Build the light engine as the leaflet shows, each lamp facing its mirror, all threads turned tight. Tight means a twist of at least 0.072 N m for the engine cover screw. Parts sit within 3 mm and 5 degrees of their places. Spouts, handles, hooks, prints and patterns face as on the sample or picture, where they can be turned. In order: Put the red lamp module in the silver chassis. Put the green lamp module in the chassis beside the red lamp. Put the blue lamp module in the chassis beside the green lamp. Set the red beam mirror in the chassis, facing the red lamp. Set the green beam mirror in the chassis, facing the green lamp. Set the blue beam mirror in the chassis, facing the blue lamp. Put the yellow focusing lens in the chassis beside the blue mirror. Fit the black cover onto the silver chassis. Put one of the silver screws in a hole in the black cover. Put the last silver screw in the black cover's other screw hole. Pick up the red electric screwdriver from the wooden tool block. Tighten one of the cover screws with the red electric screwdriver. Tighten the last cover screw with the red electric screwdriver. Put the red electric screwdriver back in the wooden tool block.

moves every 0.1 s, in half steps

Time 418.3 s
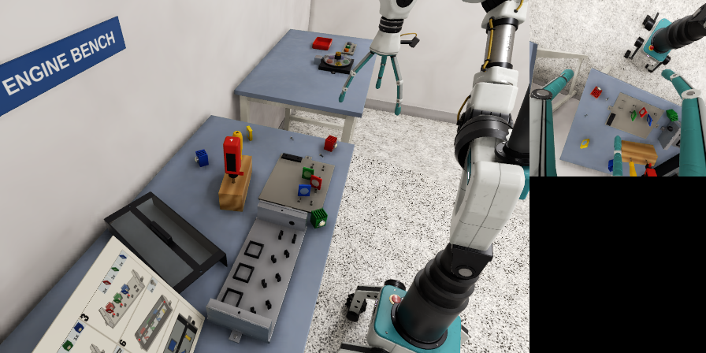C541 R586621481500600500457500410175t500404700i583548700m417548700e671551506

R501498496
R501494496e505496497
R503482497e513474483
R504468495e519450468
R505452495501500502500e521432460
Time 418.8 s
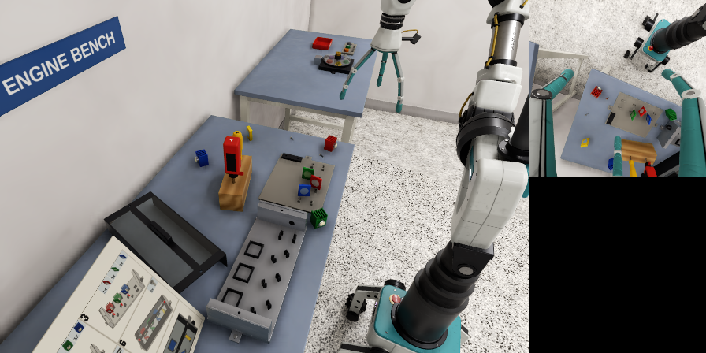C541 R586617481500600500457500410175t500404700i583548700m417548700e672547503

R504440495e518422457
R503432497e516418457
R501434496e511422461
R501442496e508430471
R499446498e504436478
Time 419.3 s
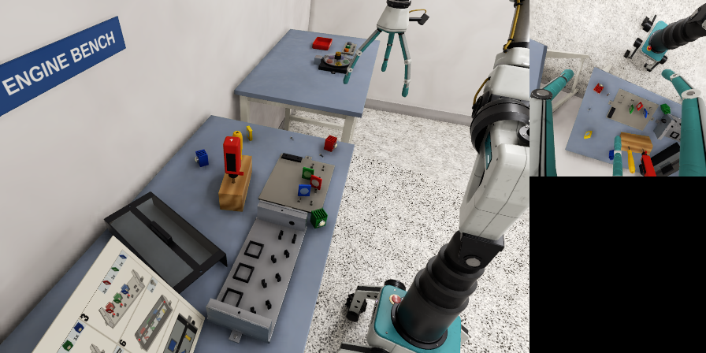C541 R586604480499600500457500410175t500404700i583548700m417548700e675529494

R498448499e503438480
R501450498e503438482
R501448496e504438485
R501446496e502436484
R499444498e501438488
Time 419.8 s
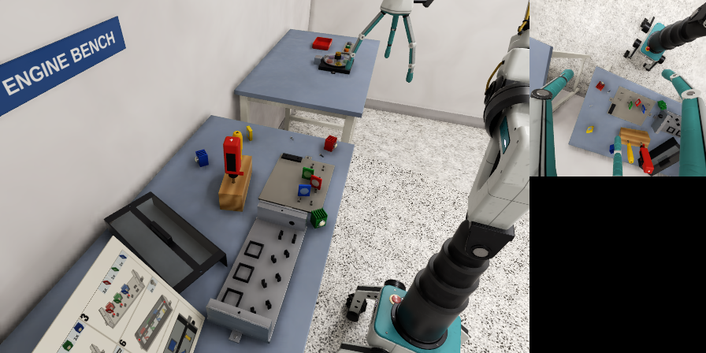C541 R586593480499600500457500410175t500404700i583548700m417548700e676515489

R499444498e500442494
R501446498e500446500
R501446498e499448504
R501448498500500500500e498450506
R499454498e498452508
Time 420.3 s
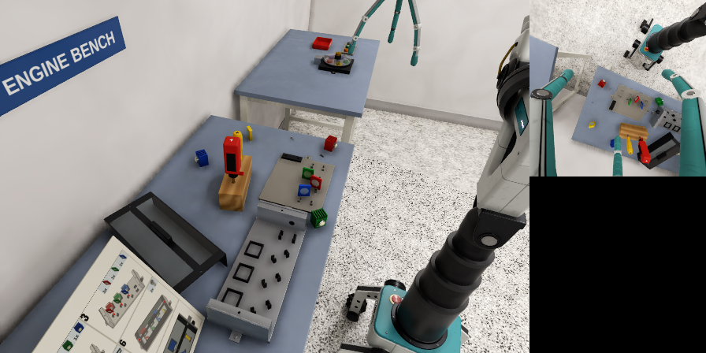C541 R586583481499600500457500410175t500404700i583548700m417548700e675503487

R499464498e495458509
hold
hold
hold
R501496496500500500500
hold
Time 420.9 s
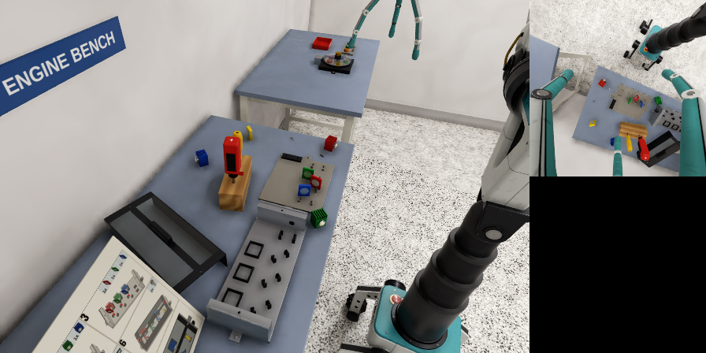C541 R585579481500600500457500410175t500404700i583548700m417548700e675497488

hold
hold
B501502500
B506508500
B513518500
B520530499
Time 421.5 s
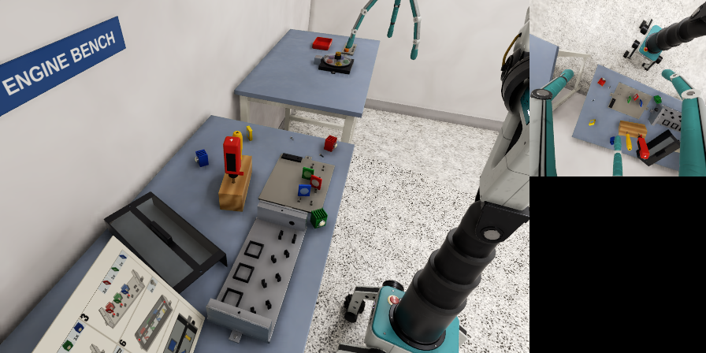C541 R583579480499600500457499410175t500404700i583548700m417548700e670497486

B527540499
B532547499
B536551500
B537552500
B536551499
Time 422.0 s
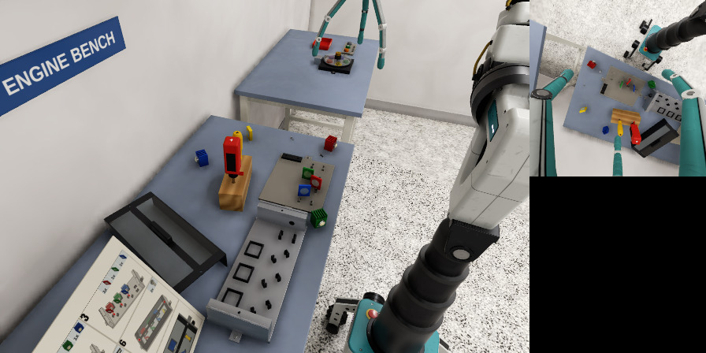C541 R555579463500600500457500410175t500404700i583548700m417548700e644496470

B534548499
B531543500
B526535500
B519526500
B511516500
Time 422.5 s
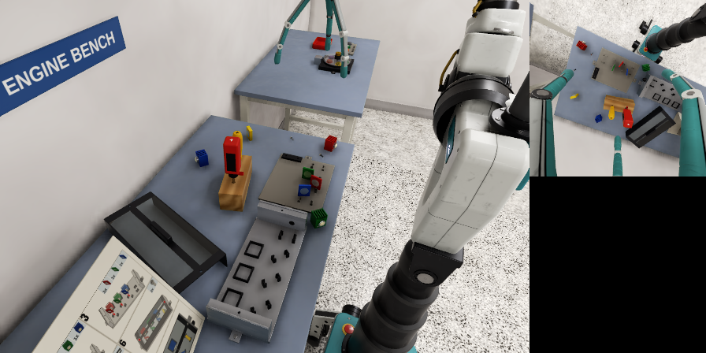C541 R532579450500600500457500410175t500404700i583548700m417548700e623498459

R509498505
hold
R507498506500500500500
hold
R497498495
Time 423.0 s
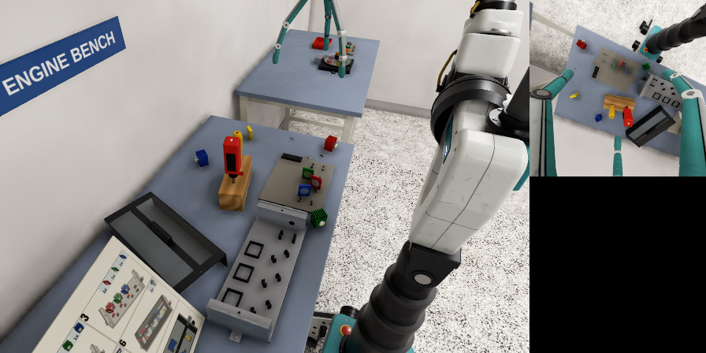C541 R533579451500600500457500410175t500404700i583548700m417548700e622497458

hold
hold
hold
hold
hold
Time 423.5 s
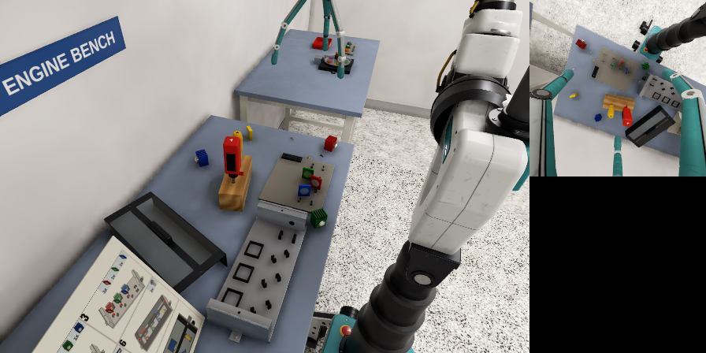C541 R532579450500600500457500410175t500404700i583548700m417548700e621497457

R514520502500502500500e511524534
R527544507500506500500e521544560
R543576516500514500500e533552567
R554594523500522500500e543548553
R560606525500530500500e547542540
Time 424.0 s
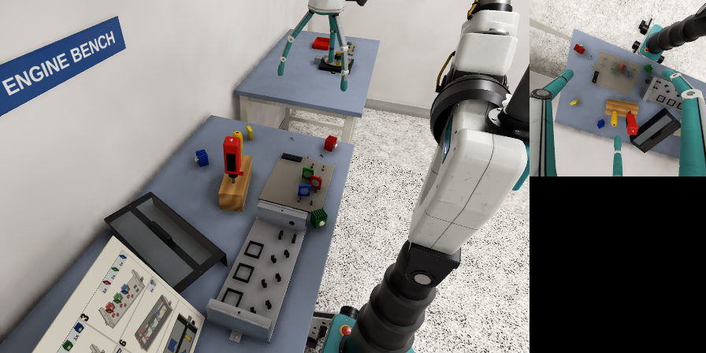C541 R538590453500600500451500413175t500404700i583548700m417548700e625504466

R562610523500534500500e547540532
R562612523500536500500e544538529
R562612523500536500500e543536526
R562612523502534501500e536536527
R562614523502534501500
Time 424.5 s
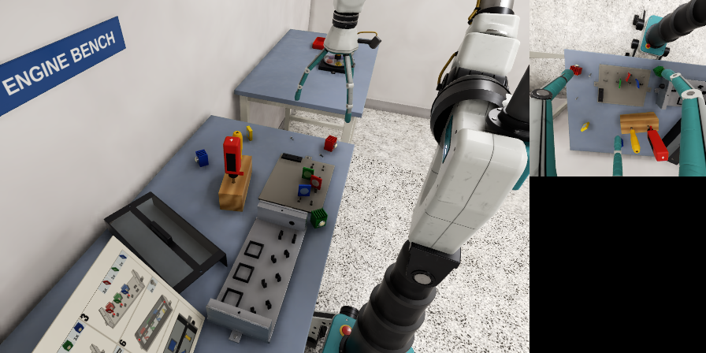C541 R551614459500600500430500428175t500404700i583548700m417548700e634511471

R561616521500534500500
R556616522501536498500
R551614518501534498500
R545610517502532499500
R536602512502524501500
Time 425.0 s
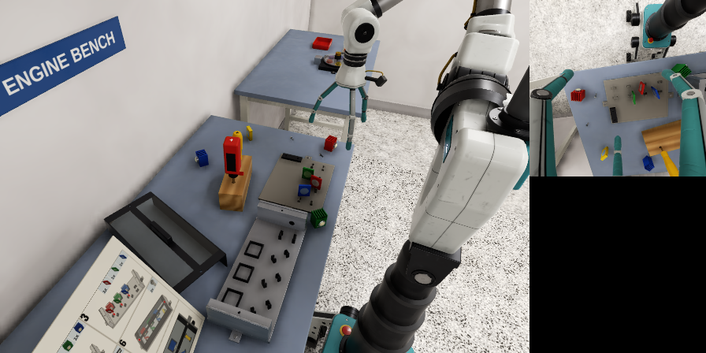C541 R562639464500600500415500448175t500404700i583548700m417548700e634516476

R528588510502518501500
R517570505500510500500
R510552501
R504530499
hold
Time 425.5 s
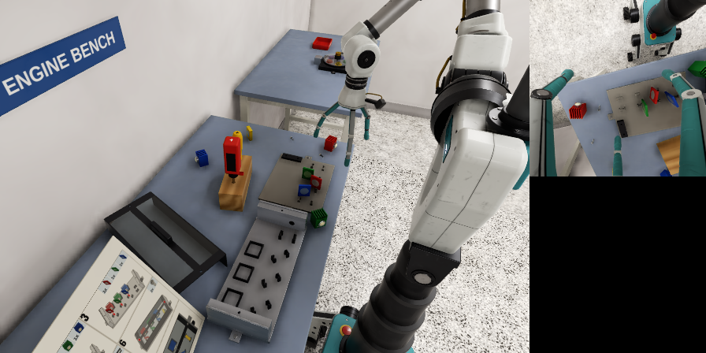C541 R566654465500600500411500455175t500404700i583548700m417548700e628520481

hold
R501498496
hold
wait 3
R500496494
hold
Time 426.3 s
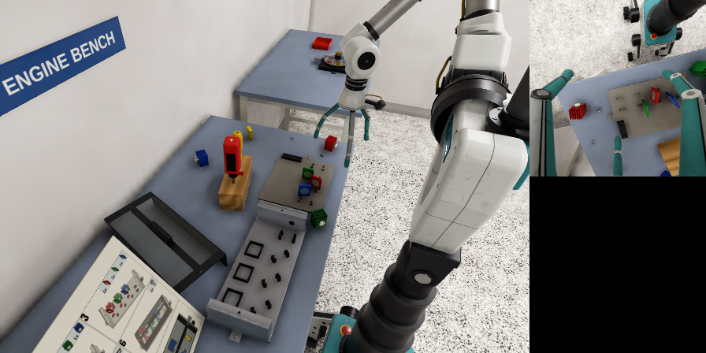C541 R566655465500600500411500455175t500404700i583548700m417548700e628520481

hold
hold
R501498496
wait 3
R502496499e517512505
R506496502502502501500e526516505
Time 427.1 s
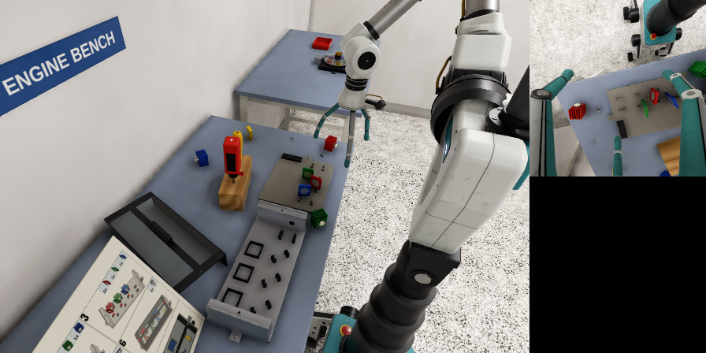C541 R566654465500600500411500455175t500404700i583548700m417548700e628520481

R509494505502504501500e538522506
R512492508499506502500e548528507
R516492509499508502500e559538510
R518492509499508502500e568548510
R521494508499508502500e572558511
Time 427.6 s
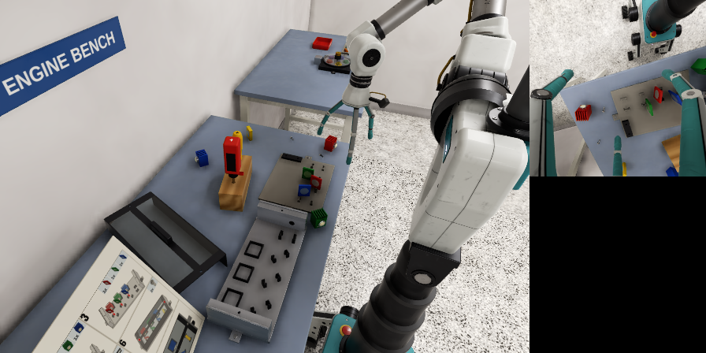C541 R569653467499600500409499459175t500404700i583548700m417548700e638525482

R519496505498508501500e573568512
R518498503498508499500e571578515
R513500499498506499500e564588517
R507504496498504499500e552594521
R502504492496500499500e544596520
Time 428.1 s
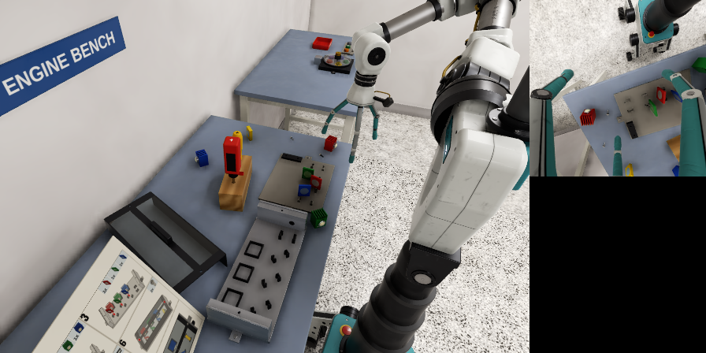C541 R572653468498600498407497463175t500404700i583548700m417548700e652542485

R497506489e533594522
R491504487498496499500e521594520
R487504486501494498500e506588522
R483502485502492499500e492580521
R481500486502492499500e485570519
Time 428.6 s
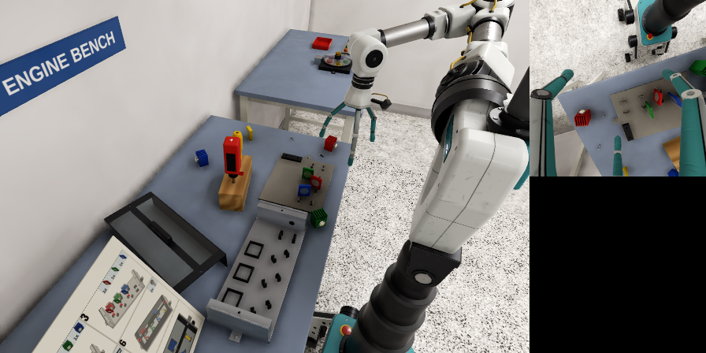C541 R570655466499600497408497460175t500404700i583548700m417548700e655562490

R480498488502492499500e481560516
R482496491504492499500
R484496491504492499500
R488496492504494499500
R491496494
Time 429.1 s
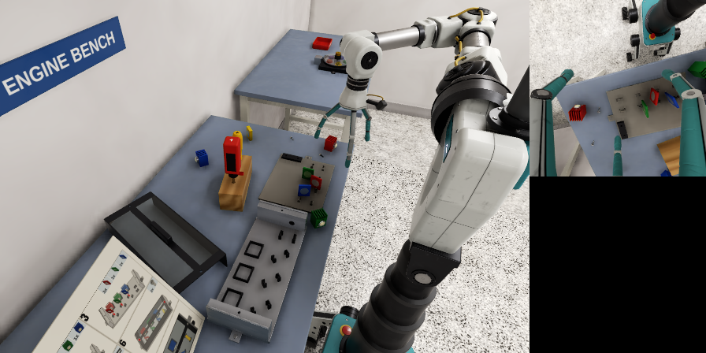C541 R567655465500600499411499455175t500404700i583548700m417548700e650573494

R495496496502498499500
hold
hold
hold
hold
R499500510500498500500t500505500i495497500m505497500
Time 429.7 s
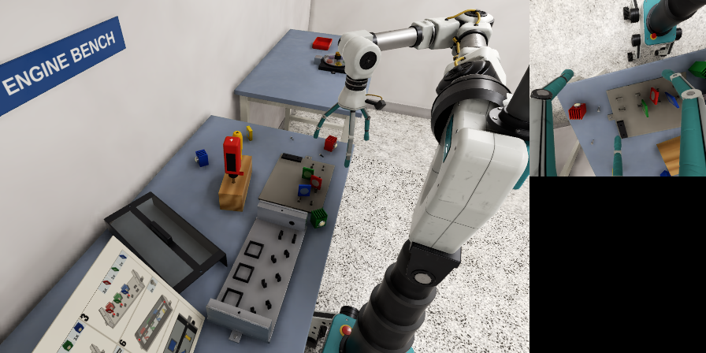C541 R566654465500600500411500455175t500404700i583548700m417548700e649574495

R499502525500494500500t500511500i491495500m509495500
R501504535500490500500t500512500i490494500m510494500
R502504540500486500500t500511500i490495500m509495500
R500502539500482500500t500511500i490495500m510495500e521488491
R499502541500482500500t500511500i491495500m509495500
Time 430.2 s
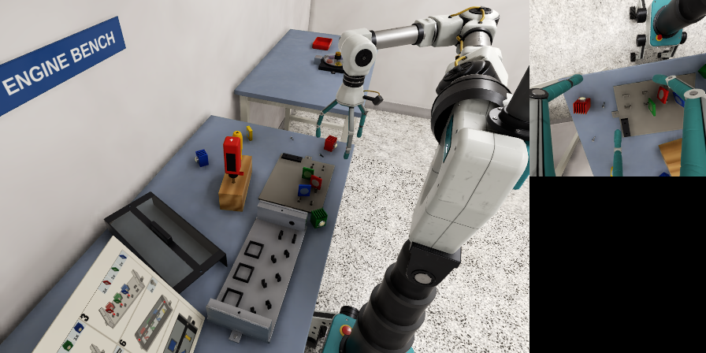C541 R566656473500600499415500447140t500424700i566539700m434539700e651572494

R499504541502482501500t500511500i491494500m509494500
R499504541502482501500t500511500i491494500m509494500
R500504539502480501500t500511500i491494500m510494500
R500504539500480500500t500511500i490495500m510495500
R500504539500482500500t500511500i490495500m510495500
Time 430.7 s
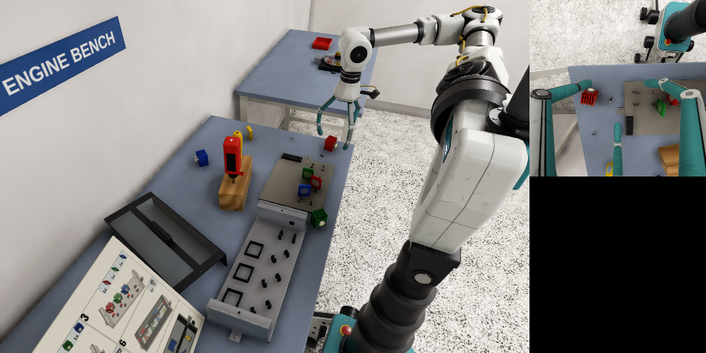C541 R566657482500600500424500435105t500442700i551530700m449530700e653571493

R500506539500482500500t500511500i490494500m510494500
R500506539502482501500t500511500i490494500m510494500
R500506539502480501500t500512500i490494500m510494500
R502504540502480501500t500512500i490494500m510494500
R501506542500480500500t500512500i490494500m510494500
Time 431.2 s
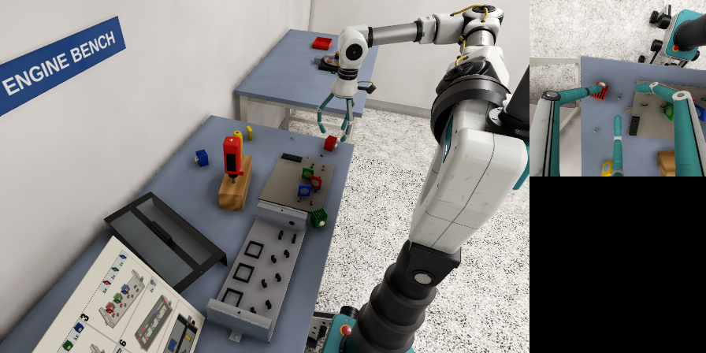C541 R566659492500600500433500425068t500461700i536520700m464520700e653570492

R502506540500482500500t500505500i491495500m509495500
R500508539500482500500t500505500i495497500m505497500
R500508539502484501500t500505499i496498499m504498499
R500508539501484502500t500514497i486492496m514492496
R499512535501488502500t500499500i499500500m501500500
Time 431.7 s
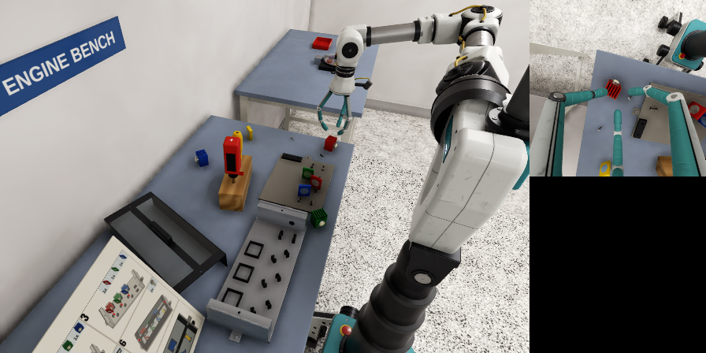C541 R566661501500600500443500418037t500475698i522512698m478512698e653571493

R500514529t500496501
R499510518500496500500i507504502m493504502
R500504508
hold
hold
R499516496
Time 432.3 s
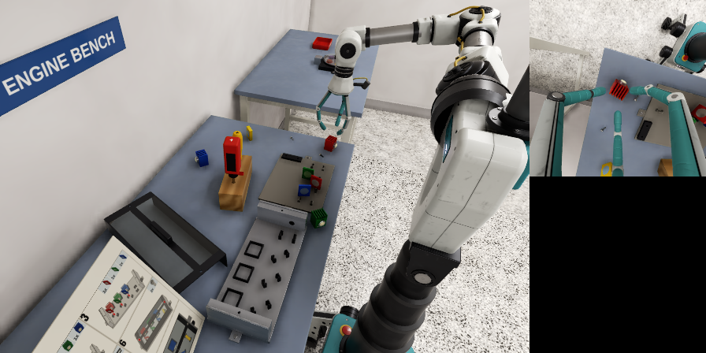C541 R566663504500600500446500416051t500468700i528516700m472516700e652571493

R499534496502502501500
R499550496
R501554496
R501548496
R501536496
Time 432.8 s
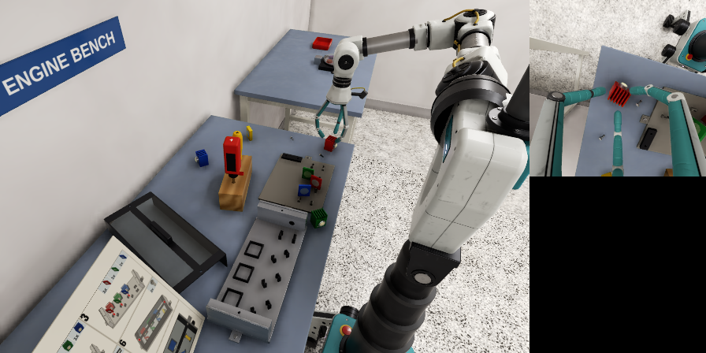C541 R566672504500600500445500417051t500468700i528516700m472516700e651574494

R501522496
hold
hold
hold
Rt500503500i498499500m502499500
Rt500508500i493496500m507496500
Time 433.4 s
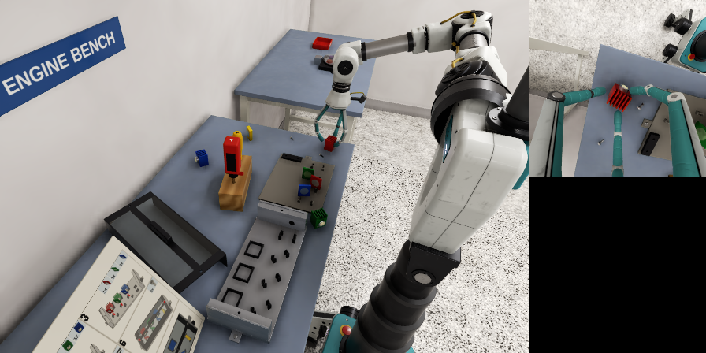C541 R566676504500600500445500417050t500469700i527516700m473516700e650574494

Rt500512500i490494500m510494500
Rt500511500i490494500m510494500
Rt500502499i497498499m503498499
Rt500507496i488494495m512494495
Rt500514494i479488491m521489491
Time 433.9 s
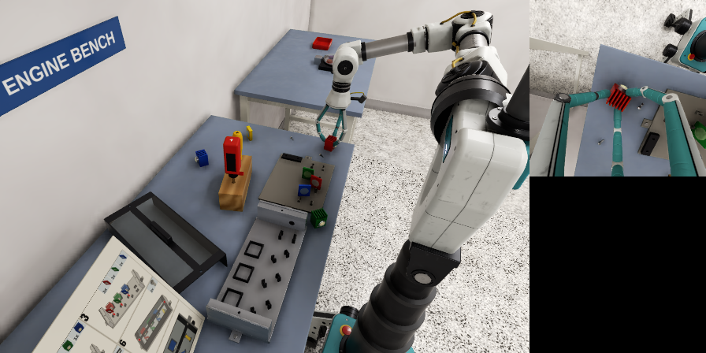C541 R566675504500600500445500417033t500479699i521511699m480511699e650574494

Rt500516494i476487491m523488491
Rt500514496m522490492
Ri475488491
hold
hold
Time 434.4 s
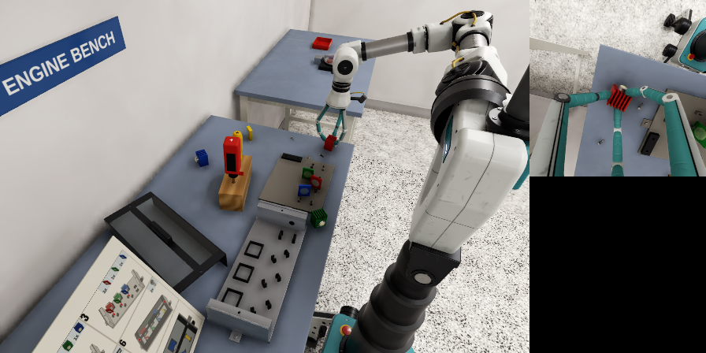C541 R566675504500600500445500417030t500481697i521511699m481510698e650574494

R499470496
R497442489
R486414469500498500500
R475404441i475491490
R459414414501496498500
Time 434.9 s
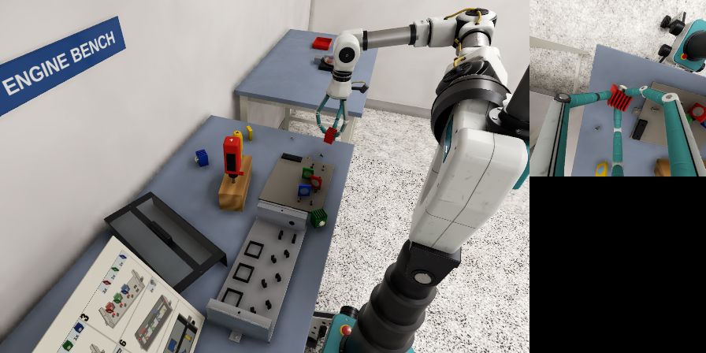C541 R563662498500600500445500416029t500482697i520510699m481510698e651573494

R448432395501496498500
R443456383500494500500
R440470378500494500500
R439482373500494500500i474492491m523490492e408566525
R437488373500494500500e395572521
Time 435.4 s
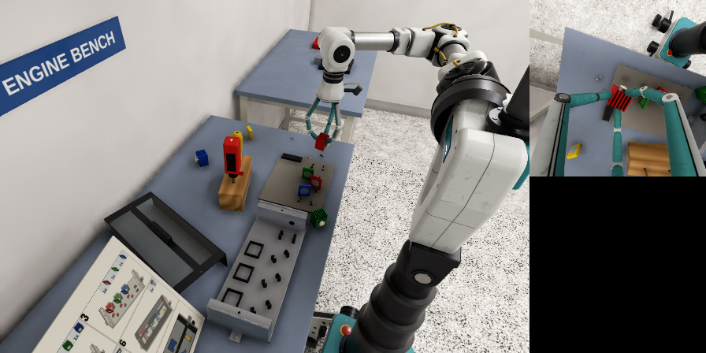C541 R550654474500600501449501414029t500482697i520511699m481510698e637585499

R435492372500494500500e382570515
R438494371498494499500
R438494371498494499500
R437494373498494499500t500510497i476491491m524491491
R437494373500494500500e356544481
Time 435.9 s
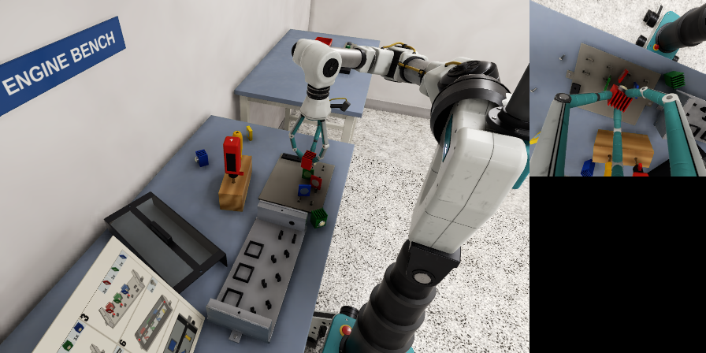C541 R536654448500600500453500412028t500482697i519511699m481511699e607601500

R440494372499494502500e355512475
R440494372499494502500e358490472
R440494372499494502500e360474466
R439494373500494500500i475492491m525492491e361480454
R437494373500494500500e364476444
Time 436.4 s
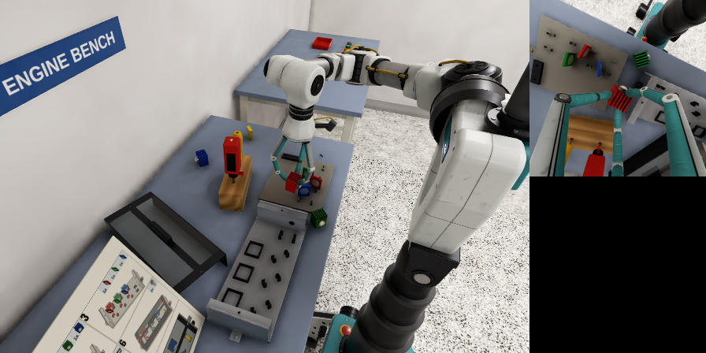C541 R523653421500600500457500410028t500483697i520511699m481511699e574601493

R439496373498494499500e371476434
R439496373498494501500e381488426
R439494373498492501500e389534405
R439494373499492502500e397578383
R440496372e407586371
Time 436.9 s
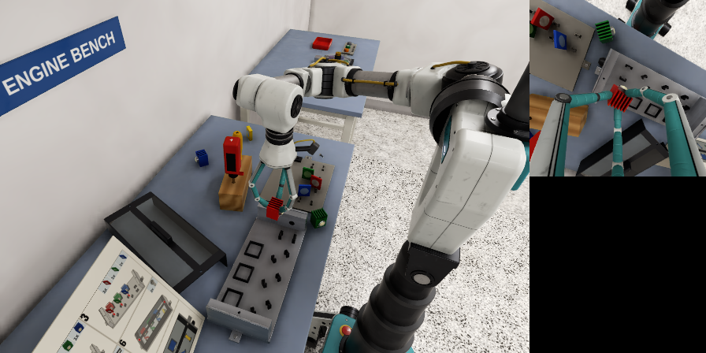C541 R509653395500600500461500408028t500483697i520511699m481511699e546603474

R439496373499494502500e416560373
R439494373499494502500e423524381
R439496373499494502500t500509498i474493491e429496389
R439502373499494502500e433470397
R439510373499494502500e437450404
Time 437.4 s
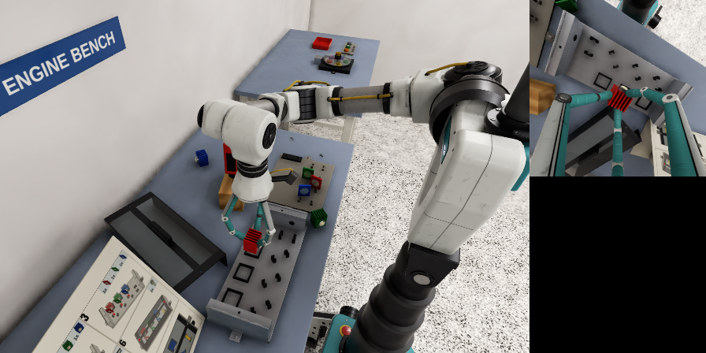C541 R495653368500600500465500406028t500483698i519512699m481511699e529609448

R442524378m525493491e446450409
R446536388t500508497
R456552409498498501500
R468560433
R483560462t500507498
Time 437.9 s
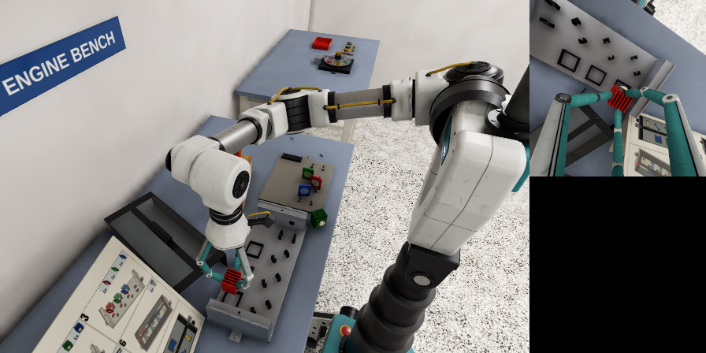C541 R485662348500600500467500406028t500483697i519512699m480511699e520604430

R493550481
R498532493i474492490
hold
Rm526493491
hold
hold
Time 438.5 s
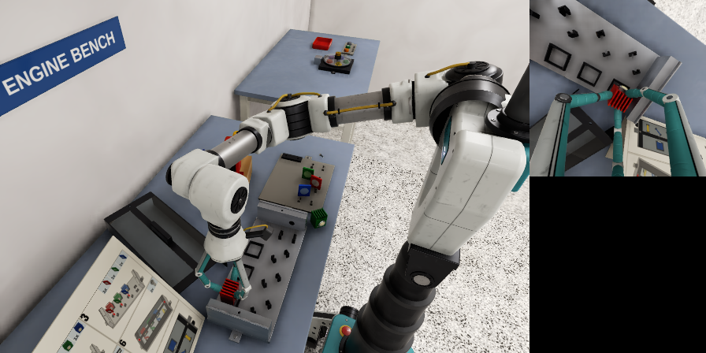C541 R484668347500600499467499406029t500483697i519512699m481512699e521607428

Rt500506498
Ri473493490
R504498499502500501500
Rt500506499
hold
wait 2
